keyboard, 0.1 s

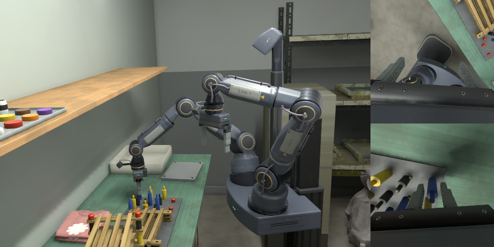R -259 740 1640, 0 100 0, -14 0 99, 33. L 89 383 1211, 0 100 0, -62 0 79, 110. Base. Camera 793, -1 24 97, 100 4 0

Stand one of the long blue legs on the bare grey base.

R> x33
